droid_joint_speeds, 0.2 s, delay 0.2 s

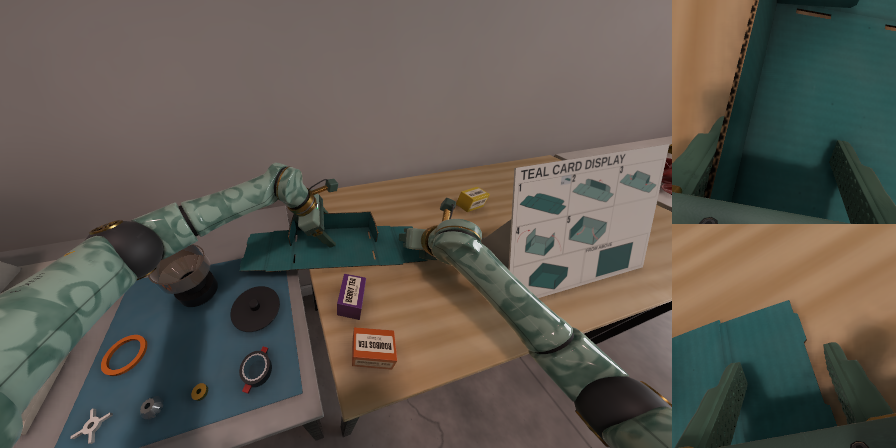R joints 50 25 -44 97 42 -82 -115, 650 -140 18, 70 14 -70, 11 -99 -9, 59. L joints 79 28 -72 75 -120 75 -60, 639 97 23, 21 -45 -87, -97 -21 -13, 73. Torso joints 237. Base. Head 9 43. Camera 191 12 476, 72 11 -68, 15 -99 0

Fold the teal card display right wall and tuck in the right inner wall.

[0.02, -0.08, -0.03, 0.02, -0.03, -0.10, 0.08, 0.46, 0.00, 0.01, 0.00, 0.01, 0.00, 0.00, 0.00, 0.34, 0.000, 0.000, 0.000, 0.00, 0.00, 0.00]
